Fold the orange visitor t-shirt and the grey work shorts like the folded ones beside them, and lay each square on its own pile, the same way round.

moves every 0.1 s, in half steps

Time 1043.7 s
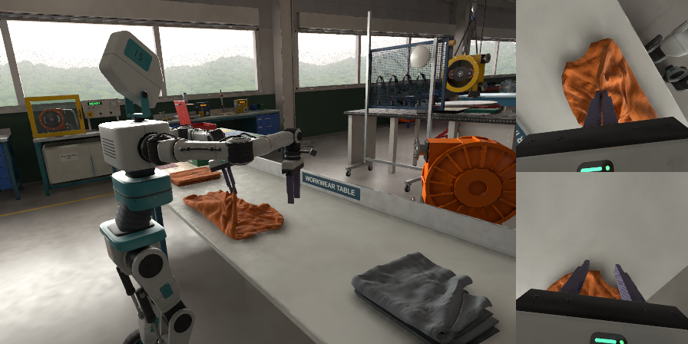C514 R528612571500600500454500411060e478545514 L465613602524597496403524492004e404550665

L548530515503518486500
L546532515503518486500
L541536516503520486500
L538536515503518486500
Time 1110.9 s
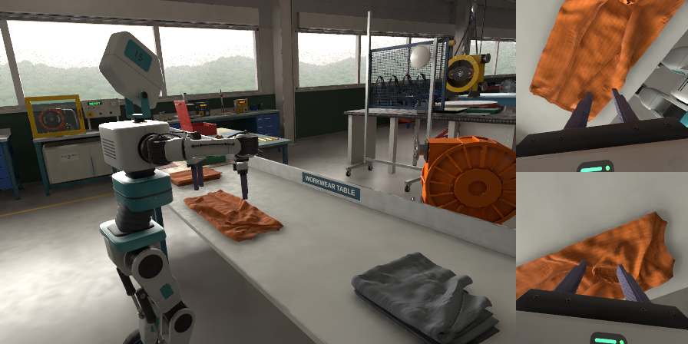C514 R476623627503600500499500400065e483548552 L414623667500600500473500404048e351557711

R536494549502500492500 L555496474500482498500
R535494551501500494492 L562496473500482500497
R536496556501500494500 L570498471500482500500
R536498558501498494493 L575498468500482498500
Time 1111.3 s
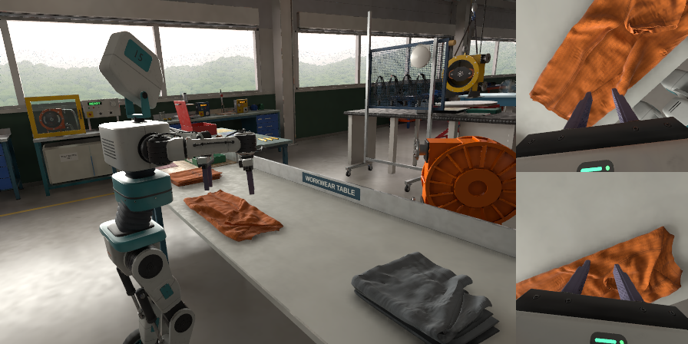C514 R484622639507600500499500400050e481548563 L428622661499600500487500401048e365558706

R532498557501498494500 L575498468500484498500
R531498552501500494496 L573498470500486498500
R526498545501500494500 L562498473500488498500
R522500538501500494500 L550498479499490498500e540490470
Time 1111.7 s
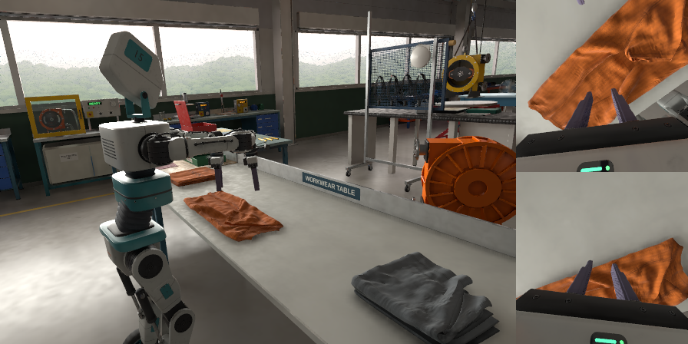C514 R490622650511599500500500400045e477548574 L443622655499600501497500400045e379558697

R514500526 L536500486499492498500e525494479
R508500516 L523500491e515496487
R504500507 L509500496e508500494
hold
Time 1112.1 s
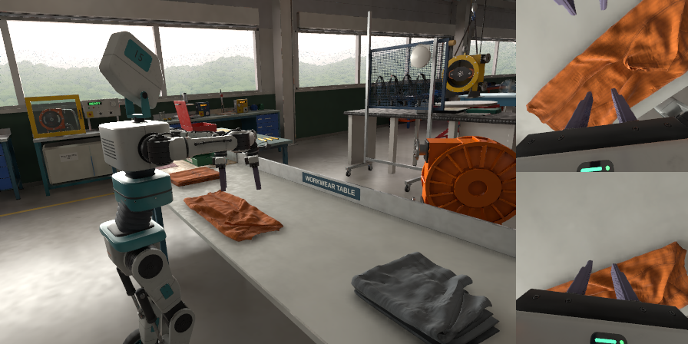C514 R492622653512599500500500400045e475548579 L447622653500600500500500400045e383557694

L500500500
hold
L500500500500498500500
B500500507
B500500520
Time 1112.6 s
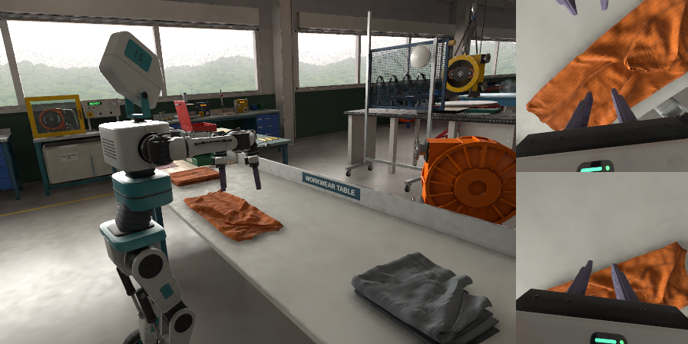C514 R491622654512599501501501400045e475548579 L446621654500600500501500400045e383557694

L500500502 B500500535
R497500503 B500500547
L498500501 B500500557
R500500502 L498500501 B500500565
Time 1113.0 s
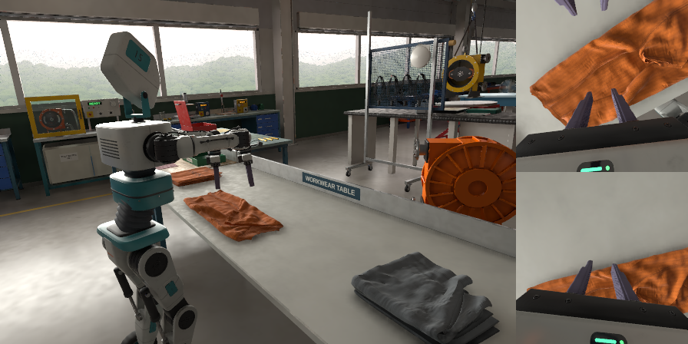C514 R480622671511599502514501401045e474548595 L436621665500600500514500401045e367557696

R500500502 B500500571
B500500573
B500500572
B500500568
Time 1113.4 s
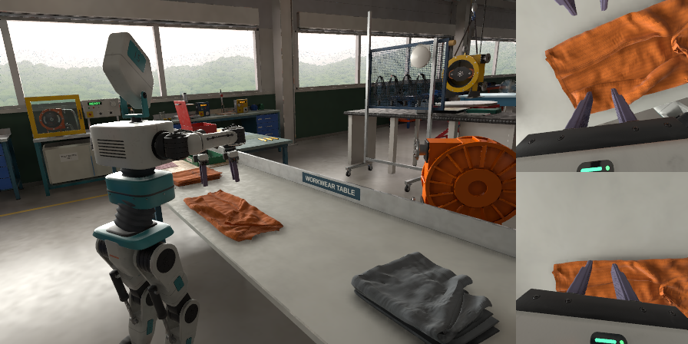C514 R457622696511599504535500407045e468548620 L415622680500600500536500407045e342557695

B500500562
B500500553
B500500541
R502500499 B500500528
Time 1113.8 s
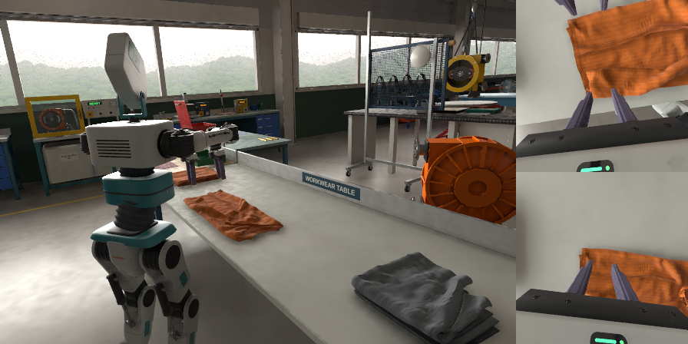C514 R437622711510599506550500414045e460548638 L398622688500600500551500414045e323557691

L502500499 B500500514
R504500499500500500500 L504500499
hold
L500500500
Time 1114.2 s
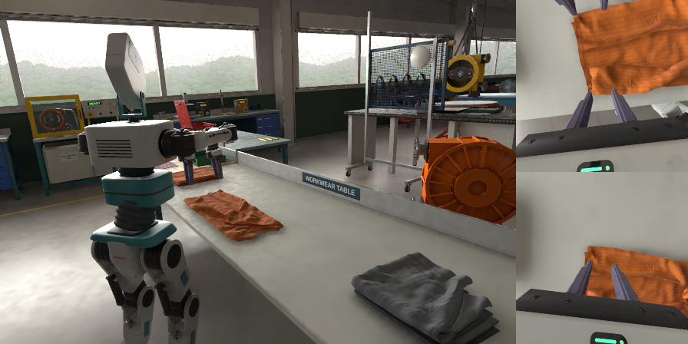C514 R435622712510599506552500415045e459548640 L397622689500600500553500415045e321557690

hold
hold
hold
R497506503 L500506502
R494512507 L497514505
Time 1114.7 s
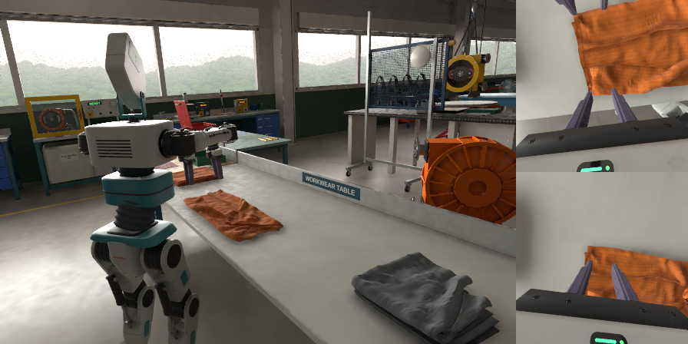C514 R435622713510599506552500415045e459548640 L396622689500600500553500415045e321557690

R491522512 L491524510
R490532516 L490534516
R488540518 L490540516
R488542516 L491542514
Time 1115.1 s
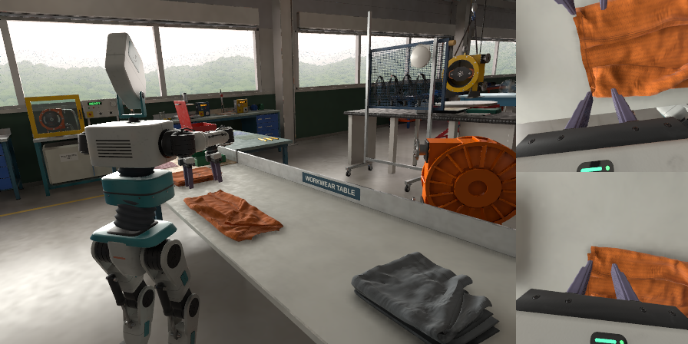C514 R432629716510599506552500415045e454552643 L394629692500600500553500415045e319561690

R491542512500498500500 L493542511500498500500
R494542509 L496542507
R497544505 L498544501
R499544504 L500542500
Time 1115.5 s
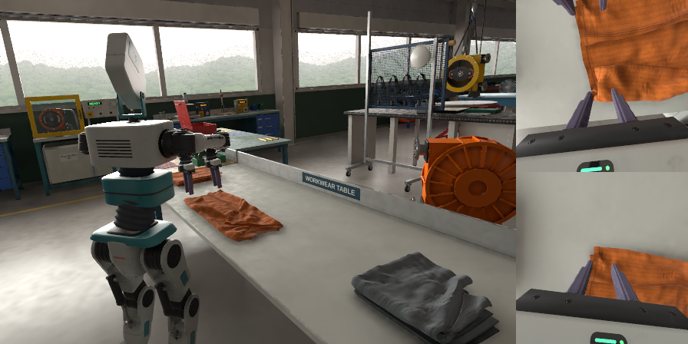C514 R431638718510599506553500415045e449557644 L393638693500600500553500415045e318565689

R500542502 L500540500
R500538500 L500536498
R500530500 L500526498
R500518500 L502516500
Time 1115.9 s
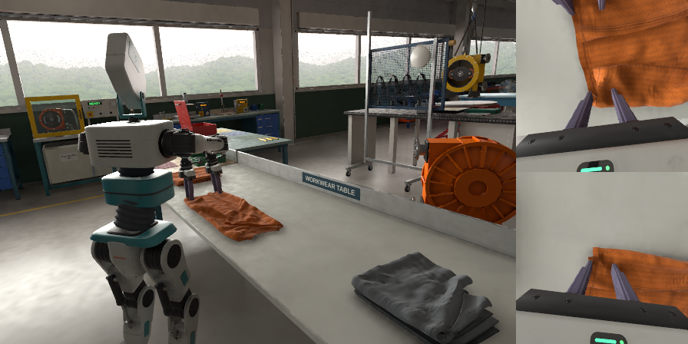C514 R431647718510599506553500415045e446562644 L393646693500600500553500415045e319569688

R500508500 L500508500500500500497
R500502500500500500497
R500500500500500500496
R500500500500500500508 L500500500500500500496
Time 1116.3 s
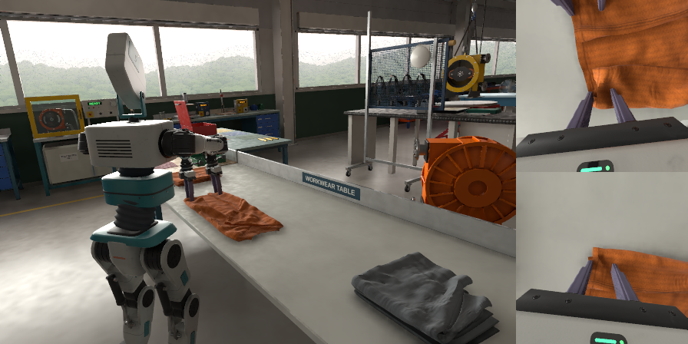C514 R431648718510599506553500415045e446562644 L393647693500600500553500415042e319570687

hold
L500500500500500500503
hold
hold
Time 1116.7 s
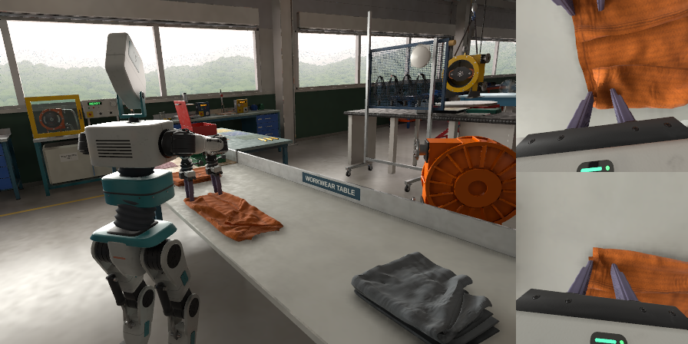C514 R431648718510599506553500415043e446562644 L393647693500600500553500415041e319570687

hold
hold
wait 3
R500502500 L500504500
R500504500 L500508500
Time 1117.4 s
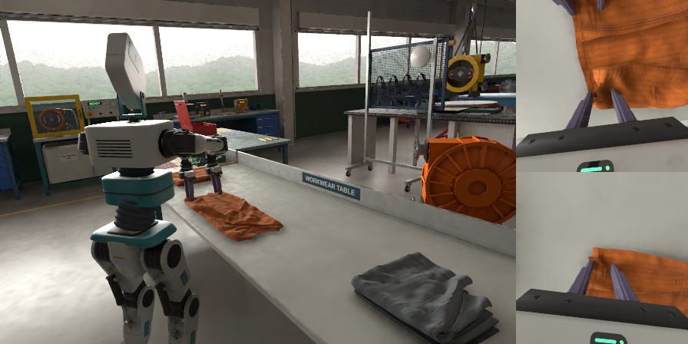C514 R431648718510599506553500415043e446562644 L393647693500600500553500415044e319570687

R500504500 L500508500
R500504500 L500508500
R500504500 L500508500
R500504500 L500508500
R500506500 L500510500
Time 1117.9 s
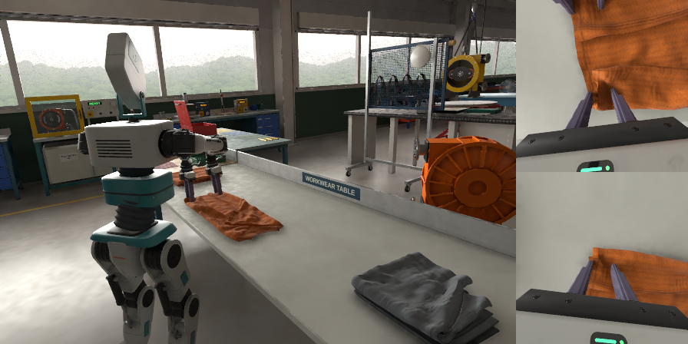C514 R431648718510599506553500415043e446562644 L393649693500600500553500415044e319571687

hold
R500506500
R500508500
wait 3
R502508500500500500496 L500508500500500502495
R502508499 L500508498
R503506497500500500490 L501510496502500500490
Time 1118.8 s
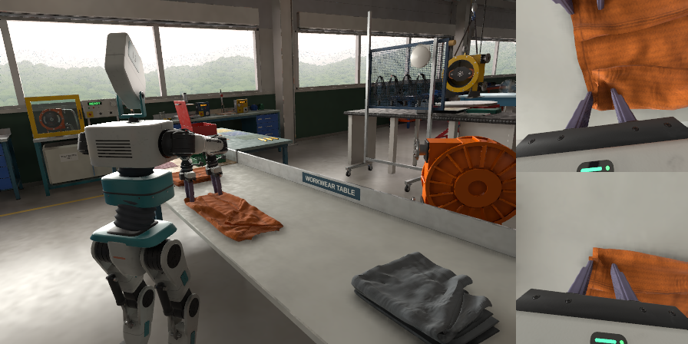C514 R431648718510599507553500415043e446563644 L393649693500600499553500415044e319571687

R503508495500500500490 L503508497502500500490
R505508495 L500508498500500502497
R505508497498500500497 L501510496
R505508495498500500493 L501510496500500500496
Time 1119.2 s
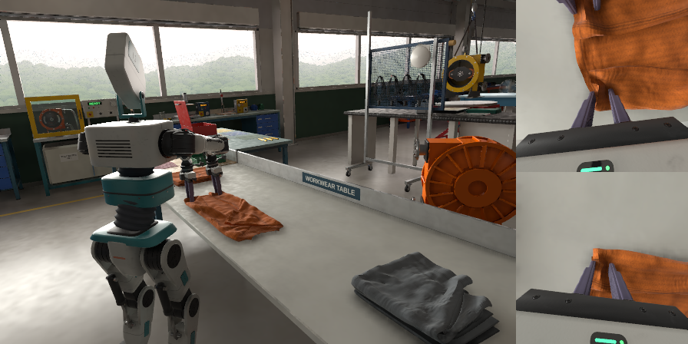C514 R431648717510599507553500415032e447562644 L394649692500600500553500415031e320571687

R503506495
R505506495500500500496 L501510496501500502495
R505508495 L501508494
R505508495498500500495 L501510496500500502496
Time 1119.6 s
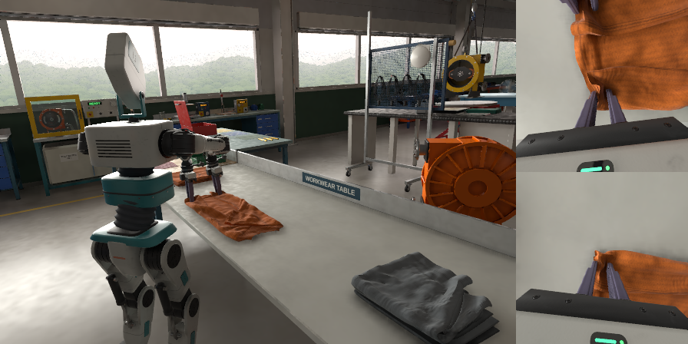C514 R432648717510599507554501416024e449562643 L394649691500600500553500415023e320571687

R505508495 L503510495
R505508495500500500495 L501510494500500500496
R506508493 L501510494
R506508493498502500495 L501510496500500502495
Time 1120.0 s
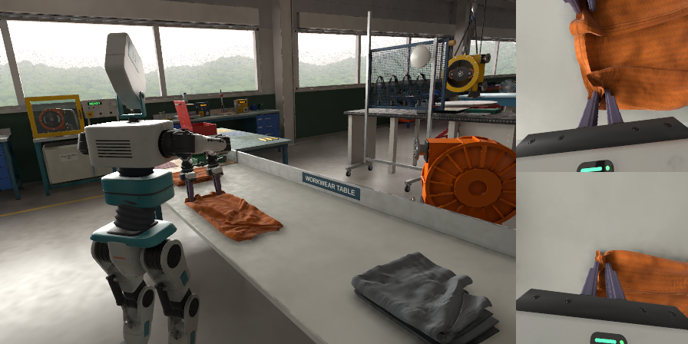C514 R432648716510599507554501416016e450562643 L395649691500600500553500415016e320571687

R505508495 L501510494
R505508495498500500494 L501510494500500500494
R506510493498500500494 L504510493500500500494
R506510493 L502510492
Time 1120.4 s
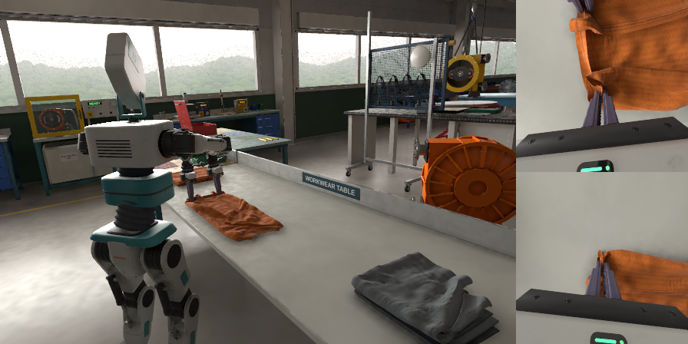C514 R433648715510599507553500415006e451562642 L396649690500600501553500415006e321571687

hold
hold
L499510498498500501490
hold
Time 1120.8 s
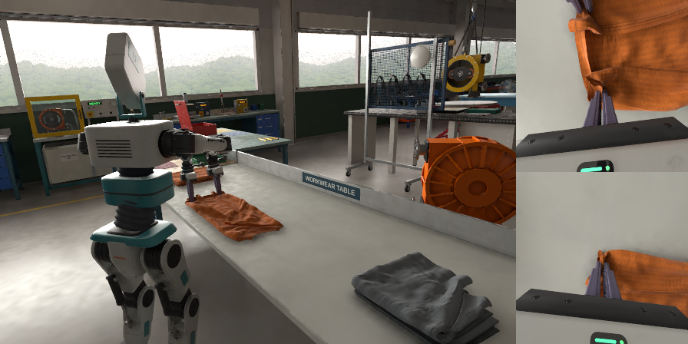C514 R433648715510599507553500415006e451562642 L396649689500600501553500415004e321571686

hold
R503508497
L499508498
R503504495 L499504498
R505496495 L501498496
R505486495 L501488496
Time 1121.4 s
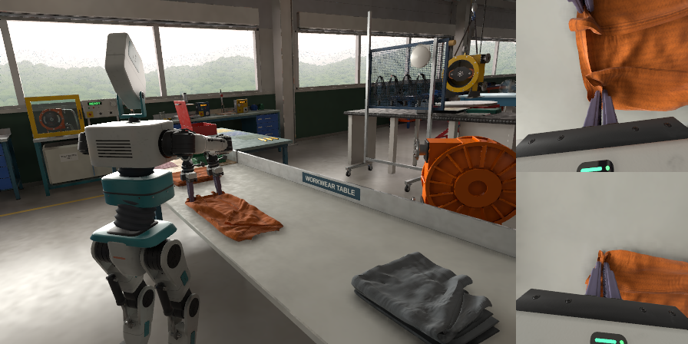C514 R433648714510599506553500415006e452562642 L396648689500600500553500415004e321571686

R506476493500500500490 L501474494
R504466491 L504464493
R507458489 L507458489
R509454486 L509454486
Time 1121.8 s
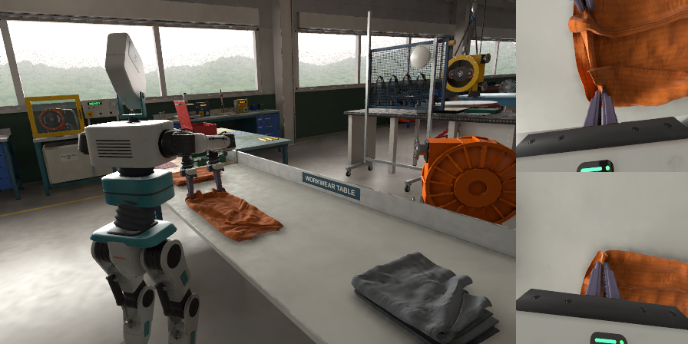C514 R434641712510599506553500415006e456558640 L397641687500600500553500415004e322568687

R513452480 L510450482
R514452477 L514450477
R515452473 L515452471
R516454469 L518456467
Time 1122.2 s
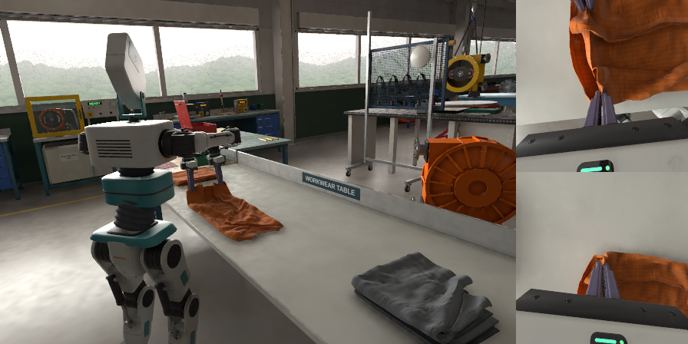C514 R437630707510599507553500415004e464552637 L399630682500600500553500415004e325564688

R518456465498500501500 L520456468
R520456466 L520456466e521474499
R520456466 L518456465
R518456465 L518456467
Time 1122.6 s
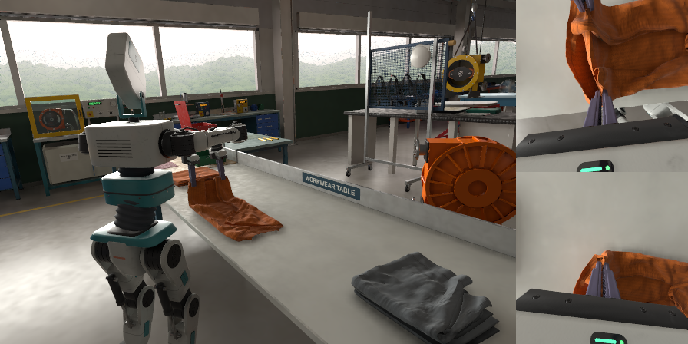C514 R442620700510599506553500415004e472546631 L404620675500600500553500415004e330559687

R518458465498500501500 L518456467
R518456467 L518458467
R518456467498500501500 L518458467
R520456468498500501500 L518456467
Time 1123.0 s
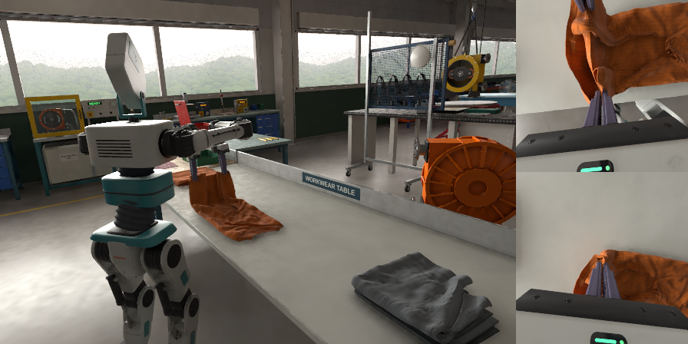C514 R446610693509599505553500416004e478542624 L408611668500600500553500415004e336555686

R518458467 L518456465e525470491
R518458465500500502500 L520458468e525454491
R518462467498502501500 L517462469e523456491
R515466471497500503500e509488488 L515466471e521470489
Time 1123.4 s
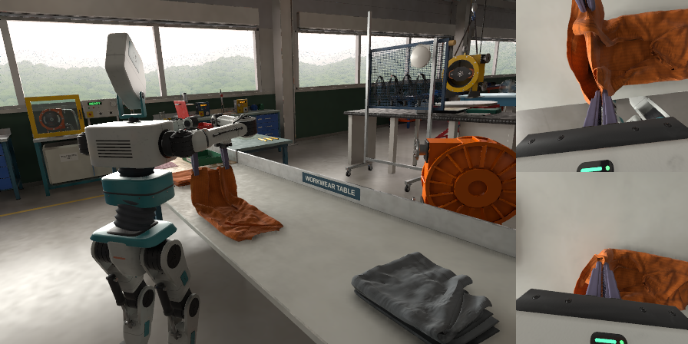C514 R450601685507600504553500415004e483538617 L412602661499600500553500415004e342546684

R512470476e514488477 L514470477
R511478480 L511476480498502500500
R509482486 L508482485
R506488491 L506488491e503482497
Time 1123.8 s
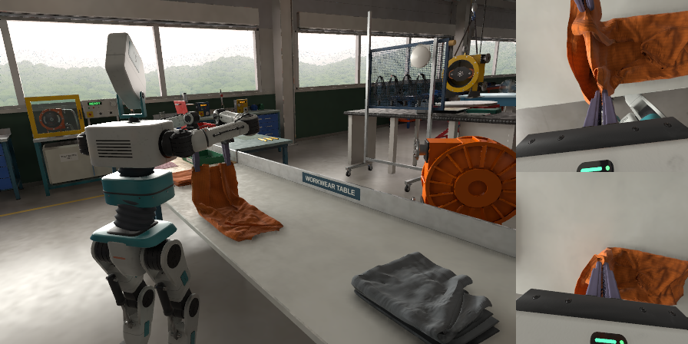C514 R452596681506600504554500416004e485536613 L414596656500600499553500415004e345543682

R503494497 L503494495e500478498
R500498498 Le502492499
hold
hold
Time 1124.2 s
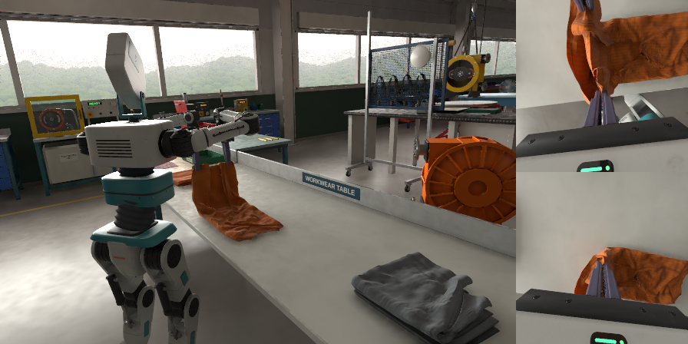C514 R453595680506600504554500416004e485536613 L415595655500600499553499415004e345541681

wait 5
R500500502
L500500502500498500500 B500500498
R498500501 L498500501 B500500496
R497500503 L498500501 B500500495
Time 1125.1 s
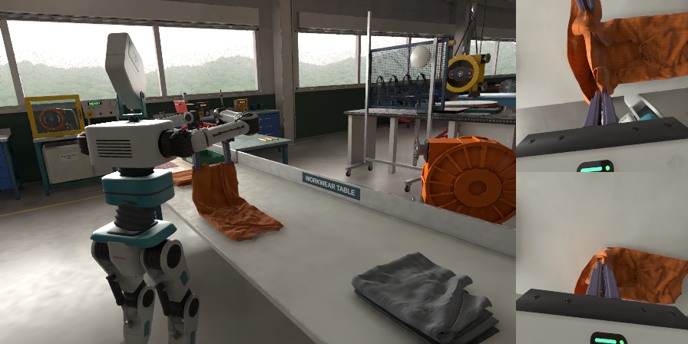C514 R453595680506600504553500415004e485536612 L415595655500600499553499415004e346541682

R495500505 L495500503 B500500494
R492500506500498500500 L495500505500498500500 B500500492
R490500508 L495500505 B500500490
R489500510500496500500 L493500504500498500500 B500500489
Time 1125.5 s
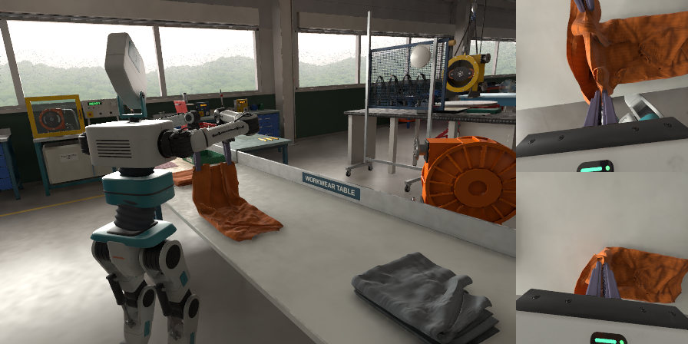C514 R454595679507600503552499414004e485536611 L416595655500600499552499414004e347541683

R489500512 L490500506500496500500 B500500488
R486498515500496500500 L488498509500494500500 B500500486
R484498517500494500500 L488498509 B500500484
R482500516500494500500 L488500509500496500500 B500500483
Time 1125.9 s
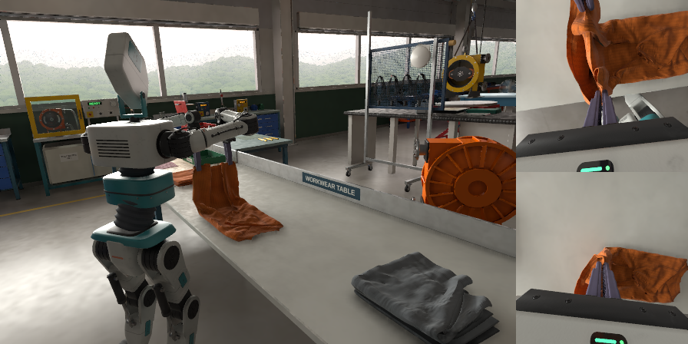C514 R455595678507600503551499414004e484535609 L416595654500600499551499414004e349541685

R479500520502494500500 L485502511502494500500 B500500483
R478500524502494500500 L482500514500492500500 B500500482
R476500523500494500500 L482500514500492502500 B500500480
R476500523500492500500 L482500514500494502500 B500500479
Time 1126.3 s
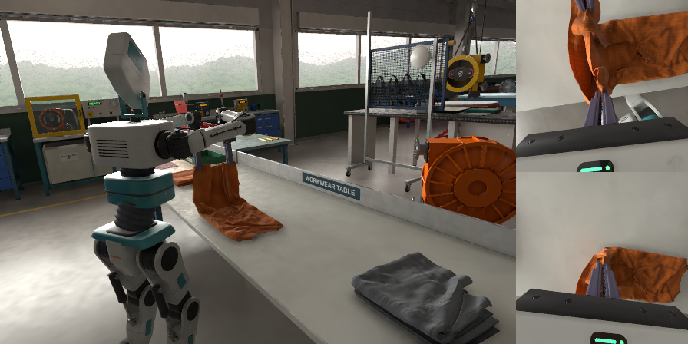C514 R456595677507600503550499414004e482535607 L417595654500600499550500414004e351542687

R476500525500492500500 L480500514500494500500 B500500479
R473500527500492500500 L480500516500492500500 B500500478
R469500528500492500500 L477500517500492500500 B500500477
R471500528502492500500 L477500517500490500500 B500500477
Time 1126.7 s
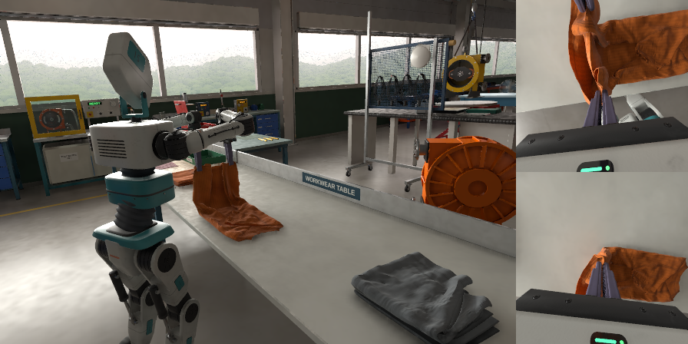C514 R456595677507600503550499413004e480535605 L417595654500600500550500413004e353542691

R470500530502492500500 L477500517500490500500 B500500476
R470500532500490500500 L477500517500492502500 B500500476
R470500532500490500500 L477500519500492502500 B500500476
R468500532500490500500 L477500519500490500500 B500500476
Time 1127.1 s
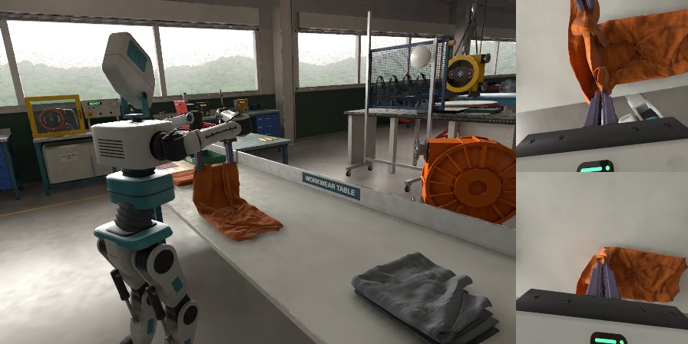C514 R457595676506600503550499413004e476535604 L418595653499600499550500413004e356543694

R468500532502492500500 L475500519500490500500 B500500476
R468500532502492500500 L475500519500490500500 B500500476
R468500532500490500500 L477500519500492500500e472492514 B500500476
R470498532500490500500e472494532 L477498519500492500500e472494514 B500500476
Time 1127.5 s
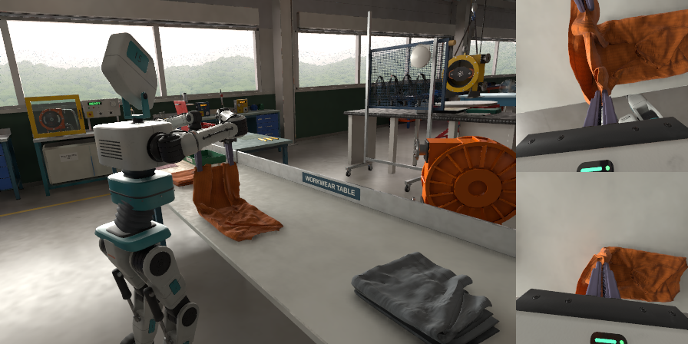C514 R457595676506600503550499413004e472536602 L418596653500600500549500413004e359543698

R470498532500490500500 L475498519500490500500 B500500477
R468498532502492500500 L477500519500490500500 B500500478
R468504532500492500500 L477502517500490502500 B500500478
R470500530500490500500 L477500517500492502500 B500500479
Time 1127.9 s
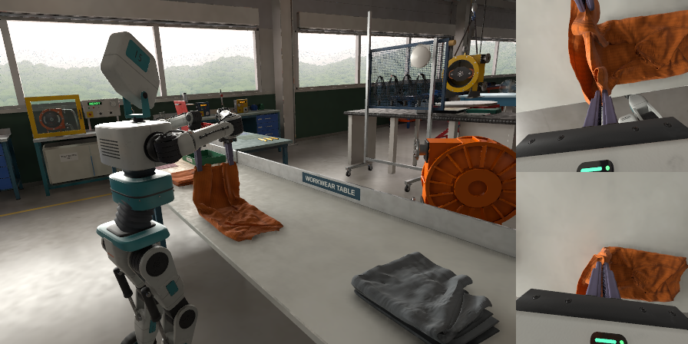C514 R456595676506600503550499413004e467534601 L418595653500600499550499413004e361543701

R471500528500490500500 L477500517502492500500 B500500480
R473500529502492500500 L477500517500492500500 B500500481
R473500527502494500500 L480500516500492500500 B500500482
R476500525500492500500 L482500514500492500500 B500500483
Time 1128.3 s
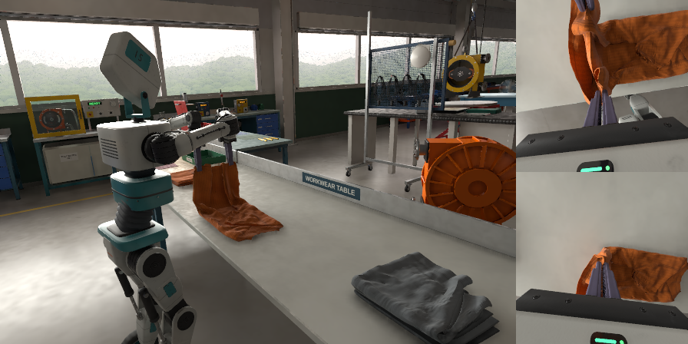C514 R456595677506600503550500414004e463535600 L417595654500600499550500414004e363544703

R476500525500492498500 L482498514500494500500 B500500484
R476500523500494498500 L482500514500494500500 B500500485
R479498522500494500500 L485500513500494500500 B500500487
R481498518500494500500 L485500513500494502500 B500500488
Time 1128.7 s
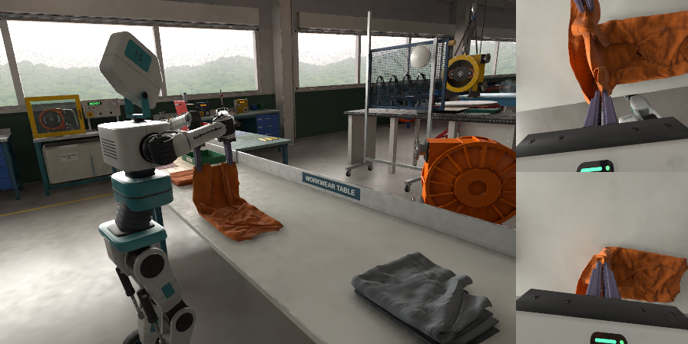C514 R455595678506600503551499414004e458535601 L417595654500600499551499414004e364544706

R483500519502494500500 L485500511500494502500 B500500490
R484500517502496500500 L488500509500496500500 B500500491
R485500513500496500500 L490500508502496500500 B500500493
R487500511 L490500506500496500500 B500500494
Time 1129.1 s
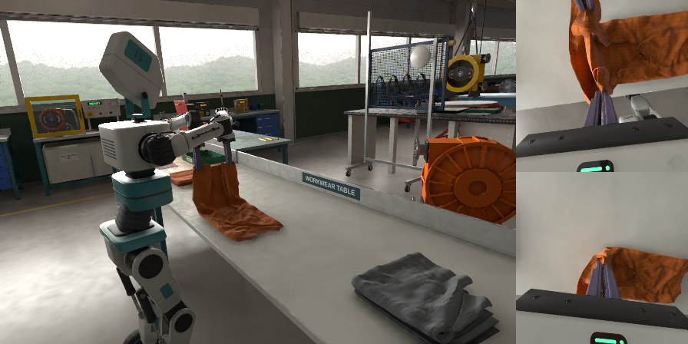C514 R454595678506600503552500415004e456535601 L416595655500600500552500414004e365544707

R491500510500498500500 L492500506 B500500496
R494500509500498500500 L495500505500498500500 B500500498
R494500507500498500500 L495500503
R495500505500498500500 L495500503500498500500
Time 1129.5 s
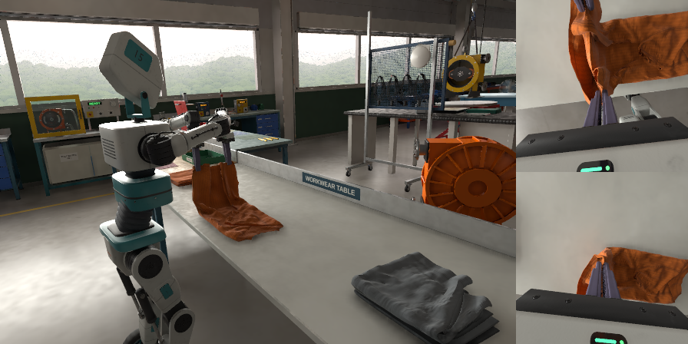C514 R453595680506600503553499415004e453535603 L415595655500600500552500415004e364544708

hold
R498500501
hold
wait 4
R500496498 L500496498
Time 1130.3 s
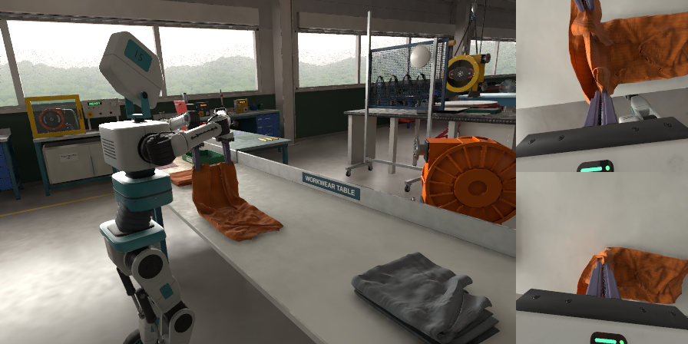C514 R453595680506600503553500415004e453535603 L415595655500600499553499415004e363545708

R501490496 L501490494e500480500
R504482491 L504482491e503464497
R505478487 L507476487e510466492
R508472481 L508470481e519478488
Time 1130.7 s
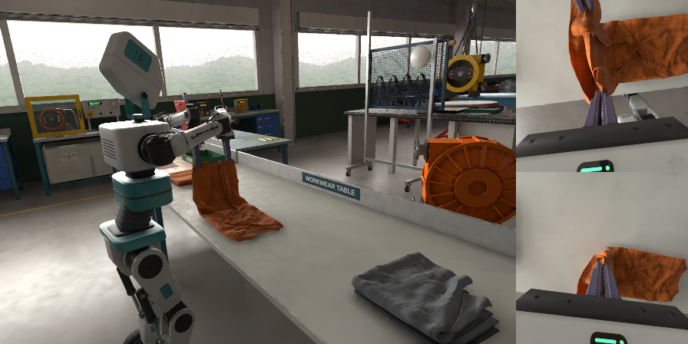C514 R454591678506600504553500415004e454533601 L416591653500600499553500415004e364539707

R511466478 L512464476e524476485
R515464471 L515464471500498500500e525460479
R516466467500498502500 L518466467e526452475
R518470465 L519470463e529462474
